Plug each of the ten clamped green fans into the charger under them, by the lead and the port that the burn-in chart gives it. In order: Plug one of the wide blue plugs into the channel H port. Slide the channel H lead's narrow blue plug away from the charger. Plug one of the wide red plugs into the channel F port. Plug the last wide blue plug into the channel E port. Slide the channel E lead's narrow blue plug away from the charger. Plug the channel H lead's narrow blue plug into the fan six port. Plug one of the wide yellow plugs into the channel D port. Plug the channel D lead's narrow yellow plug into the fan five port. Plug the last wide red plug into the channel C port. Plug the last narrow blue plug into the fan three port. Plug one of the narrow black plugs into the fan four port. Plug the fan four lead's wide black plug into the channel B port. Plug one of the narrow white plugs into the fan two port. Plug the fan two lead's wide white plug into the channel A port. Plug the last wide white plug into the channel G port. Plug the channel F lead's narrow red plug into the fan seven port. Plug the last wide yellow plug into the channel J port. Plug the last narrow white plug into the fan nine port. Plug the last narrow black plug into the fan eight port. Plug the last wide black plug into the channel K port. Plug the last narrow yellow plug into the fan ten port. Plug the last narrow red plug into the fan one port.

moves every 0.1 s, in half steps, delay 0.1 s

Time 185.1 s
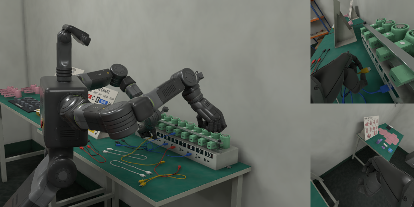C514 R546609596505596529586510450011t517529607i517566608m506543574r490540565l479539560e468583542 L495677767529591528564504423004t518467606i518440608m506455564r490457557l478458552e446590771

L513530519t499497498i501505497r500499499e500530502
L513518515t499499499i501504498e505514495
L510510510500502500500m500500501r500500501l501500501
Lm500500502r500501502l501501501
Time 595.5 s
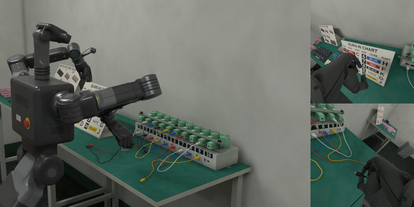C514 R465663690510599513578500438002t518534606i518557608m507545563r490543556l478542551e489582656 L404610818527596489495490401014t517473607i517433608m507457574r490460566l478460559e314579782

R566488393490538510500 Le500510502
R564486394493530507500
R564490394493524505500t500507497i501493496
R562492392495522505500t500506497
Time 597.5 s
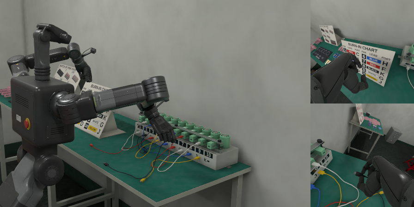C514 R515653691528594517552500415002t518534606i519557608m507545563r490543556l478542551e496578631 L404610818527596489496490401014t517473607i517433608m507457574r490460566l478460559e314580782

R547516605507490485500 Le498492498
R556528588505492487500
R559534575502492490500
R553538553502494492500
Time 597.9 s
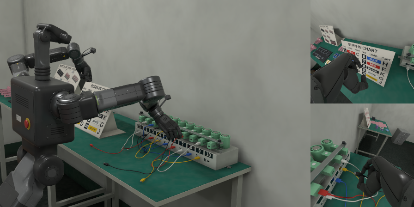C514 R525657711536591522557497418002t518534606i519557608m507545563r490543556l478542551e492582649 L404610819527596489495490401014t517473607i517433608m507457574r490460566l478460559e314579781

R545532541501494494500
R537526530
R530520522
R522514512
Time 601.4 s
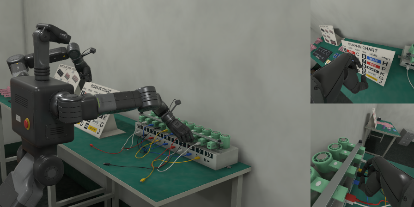C514 R539665723537590524560497420001t515535606i519557609m507545563r490543556l478542551e487595662 L404610818527596489495490401014t517473607i517433608m507457574r490460566l478460559e314579781

hold
hold
R500498498500498500500t505514493i503485490
R497498495500494500500t505513494i503486491
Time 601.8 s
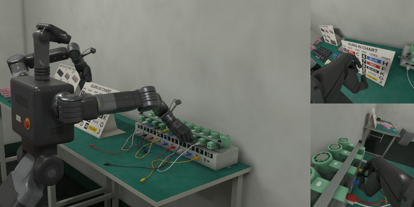C514 R539665724537590524559497420001t516535606i518557609m507545563r490543556l478542551e487595662 L404610818527596489496490401014t517473607i517433608m507457574r490460566l478460559e314579781

R495498493t505512494
R496498491t504511494i502487492
R494498491t503510495i502489493m500500499
R492496490t501506498i501493496l500500499
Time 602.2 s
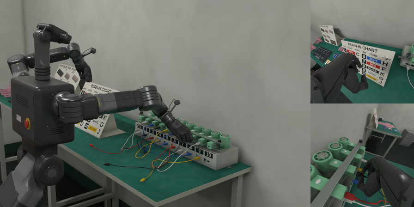C514 R538665723536590525562497421002t519534607i518557608m507545563r490543556l478542551e488594660 L404610819527596489496490401014t517473607i517433608m507457574r490460566l478460559e314579781

Rt501505498i501494497
Rt500505498
R499500496i501495497
hold
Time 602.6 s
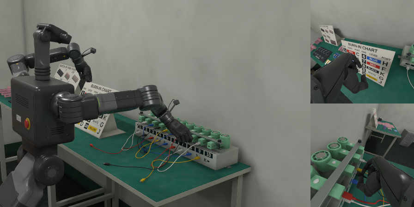C514 R538665722536590525561497421002t519534607i519557608m507545562r490543556l478542550e489594659 L404610818527596489496490401014t517473607i517433608m507457574r490460566l478460559e314579781

hold
hold
hold
R500498498502496500500
R502500498504490499500
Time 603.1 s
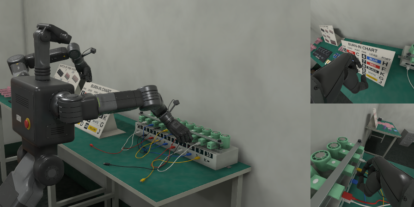C514 R537665722536590525561497421002t519534607i519557608m507545562r490543556l478542550e489594659 L404610818527596489496490401014t517473607i517433608m507457574r490460566l478460559e314580781

R505500497507486497500
R503500496506486499500
R504498499
R504498501502496500500
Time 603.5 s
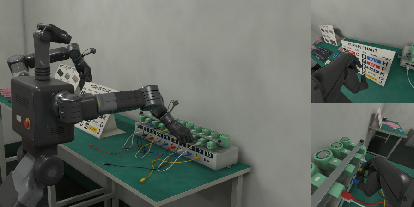C514 R538665722535589531567499426002t519534607i519557608m507545562r490543556l478542550e490593656 L404610818527596489496490401014t517473607i517433608m507457574r490460566l478460559e314580781

R504498501
R502498500
hold
hold
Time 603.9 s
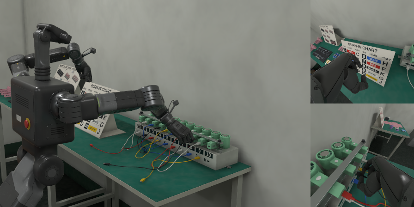C514 R539665723534588532568500427002t519534607i519557608m507545562r490543556l478542550e491593655 L404610818527596489496490401014t517473607i517433608m507457574r490460566l478460559e314580781

hold
R502498498t501507497i501493496m500500501l501500501
Rt501508497i501492496
Rt501509496i501492495
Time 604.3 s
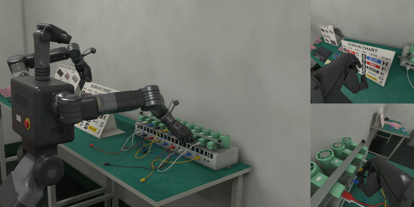C514 R539665723534588532568500427002t518534607i519557608m507545563r490543556l478542551e491593655 L404610818527596489496490401014t517473607i517433608m507457574r490460566l478460559e314579781

R502498500t502510495i502490494
R504498501500502500500t502512494i502489493
R506498503t502510495i502490494m500500499
R505498505502504500500t502511494i501489493
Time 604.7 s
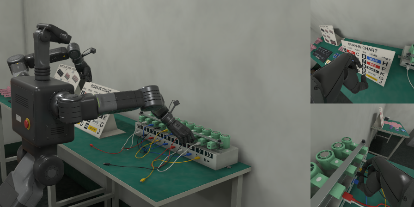C514 R539665723534588531568500427002t518534606i520557608m507545563r490543556l478542551e490593656 L404610818527596489496490401014t517473607i517433608m507457574r490460566l478460559e314579781

R507498504502504500500t503513493i502487492
R505498505t503514493i500485490
Rt504515492i500484489
Rt504516492i503484490
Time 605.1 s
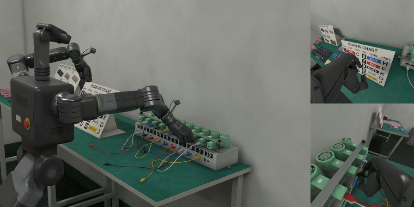C514 R540665724535588531567500425002t517534606i518557608m507545562r490543556l478542551e490594657 L404610818527596489496490401014t517473607i517433608m507457574r490460566l478460559e314579781

hold
Ri503484490
hold
hold
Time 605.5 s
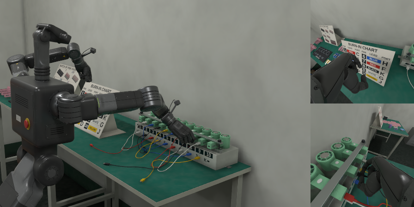C514 R540665724535588531567500425001t517535606i520557609m507545562r490543556l478542551e490594657 L404610818527596489496490401014t517473607i517433608m507457574r490460566l478460559e314579781

hold
hold
hold
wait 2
R502498502500502500500t505521488i504480485
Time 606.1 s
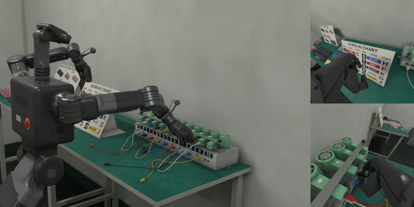C514 R540665724535588531567500425001t517535606i519557608m507545562r490543556l478542551e490594657 L404610818527596489496490401014t517473607i517433608m507457574r490460566l478460559e314579781

Rt505522487i504479484
R499498504t505523486i505478484
R502498502
R503498505500502500500
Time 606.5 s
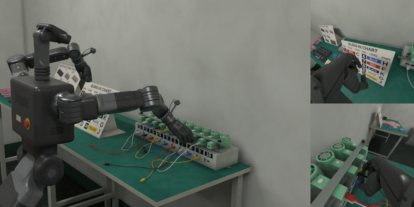C514 R540665724535588531566500425001t517535606i519557608m507545562r490543556l478542551e490594658 L404610818527596489496490401014t517473607i517433608m507457574r490460566l478460559e314579781

R507498505500504500500
R509498508500506500500
R511496508
R513496509500504500500
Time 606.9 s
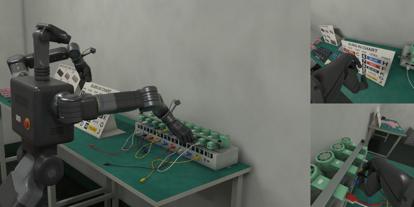C514 R540665724536588530564500423001t517535606i518557609m507545562r490543556l478542551e489595659 L404610818527596489495490401014t517473607i517433608m507457574r490460566l478460559e314579781

R515496509500506500500
R514496511
R512496511502506500500
R510496510502510498500
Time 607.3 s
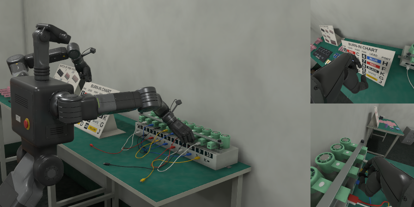C514 R541665725537589528561500421001t515535606i518557609m507545562r490543556l478542551e488596661 L404610818527596489495490401014t517473607i517433608m507457574r490460566l478460559e314579781

R509496508500514498500
R509496506500498498500
R512496502500482500500
R512496500502480500500t508521487i506478482
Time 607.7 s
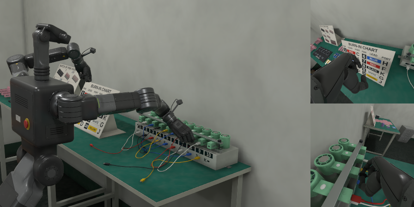C514 R541666726539588526557499418000t515536605i518557609m507545562r490543556l478542551e486597664 L404610818527596489496490401014t517473607i517433608m507457574r490460566l478460559e314579781

hold
hold
hold
R502498498t506517491i504482487
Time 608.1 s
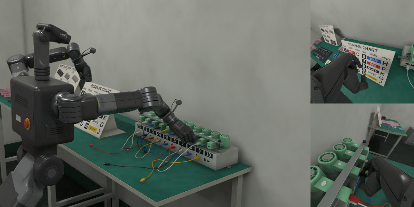C514 R542666726536588530564500423000t515536606i518557609m507545562r490543556l478542551e488596660 L404610818527596489496490401014t517473607i517433608m507457574r490460566l478460559e314579781

R497498495t502506498i501493497
Rt500499500i500501500
R497498495500500502500t499499500
R489498492495502507500t500498500i500502500
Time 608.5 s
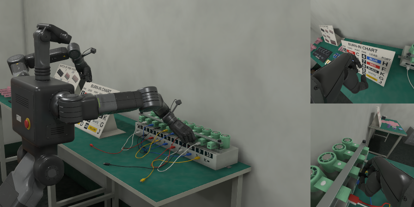C514 R541665725536588530564500423002t515534606i518558609m507545562r490543556l478542551e489595660 L404610819527596489496490401014t517473607i517433608m507457574r490460566l478460559e314579781

R482496486491504513500t500497501i500502500
R476496485489504516500t500494500i499507499m500500502r500499501l500499501
R478494486487504516500t501493500i499508498m500499506r500498504l500500503
R486496489t501497500i499505499m500499509r500499503l500499504
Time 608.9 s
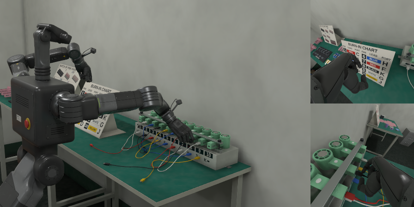C514 R538665723529592524563501422009t515530606i518563609m507545563r490542557l478542552e489594660 L404610818527596489496490401014t517473607i517433608m507457574r490460566l478460559e314580781

Rt502500500m500499507r500499507l501497504
Ri500499500m500500506l501498505
hold
Rr500500502
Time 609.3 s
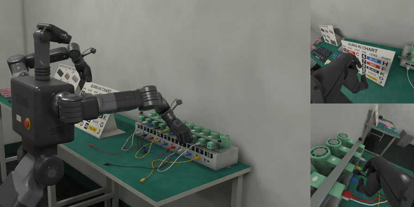C514 R537665722527594521562500421011t517528606i517566608m507543572r490541564l479539557e488594661 L404610818527596489496490401014t517473607i517433608m507457574r490460566l478460559e314580781

Rr500500502l500500502
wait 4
R498498498
hold
hold
R504498499500500502500
R506500499
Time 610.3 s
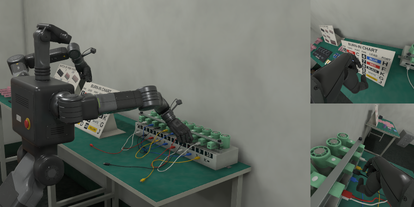C514 R537665722527594521562500421011t517529606i517566608m507544574r490541566l479539560e488594661 L404610818527596489496490401014t517473607i517433608m507457574r490460566l478460559e314580781

R506500499
hold
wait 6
Rt500505500i501495500
hold
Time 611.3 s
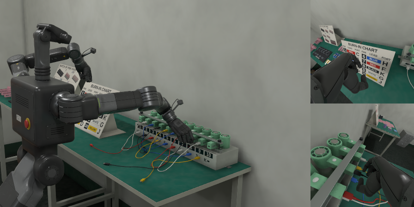C514 R538666723526594521562500421011t517529606i517566608m507544574r490541566l479539560e488595661 L404610818527596489496490401014t517473607i517433608m507457574r490460566l478460559e314580781

Ri501495500
Ri500495500
Rt500501500i500495500
Rt500501500i500495500
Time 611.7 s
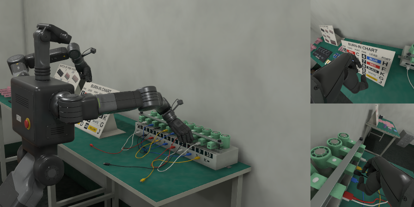C514 R538666723526594521562500421003t517534606i518560608m507544574r490541566l479539560e488595661 L404610818527596489496490401014t517473607i517433608m507457574r490460566l478460559e314580781

Rt500502500i501495500
Rt500503500i500499500
Rt500500499i500498499
Rt501503498i501495497m500500499r500500498l500500499
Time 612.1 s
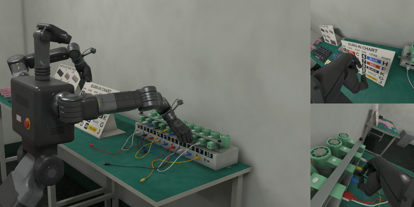C514 R538666723526594521562500421000t517534607i519556609m507544574r490541566l479539560e488595661 L404610818527596489496490401014t517473607i517433608m507457574r490460566l478460559e314580781

Rt501506496i502492495m500500497r500500497l501500497
Rt501508496i502492495
Rt501509496i502491495m500500497r500500497
Ri501491495m500500497r500500497l501500497
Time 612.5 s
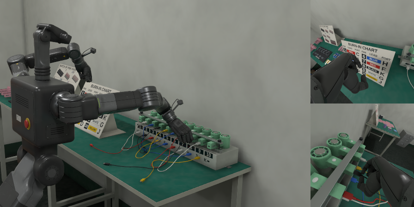C514 R537666722526594521562500421000t518534606i519556608m507544571r490541564l479539557e488595661 L404610818527596489496490401014t517473607i517433608m507457574r490460566l478460559e314579781

R500496498i501490494m500500497
Rt501510495m500500497r500500497
Rt501507497i502492496m500500497r500500497l500500498
Rt501506497i501493496m500500497l500500498
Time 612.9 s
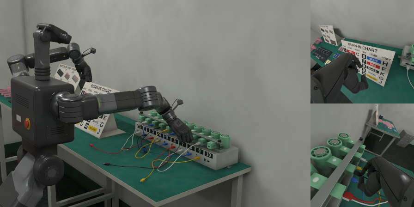C514 R537665723526594521562500421000t517534607i519555609m507544568r490540561l480539555e488595661 L404610818527596489496490401014t517473607i517433608m507457574r490460566l478460559e314579781

R499498496t501510495i502490494m500500497r500501498l500501498
R497498495500502498500t501511494i502489493m500501498
Rm500501498r499501498l500501499
R498498498t501512494i502488493r499501498
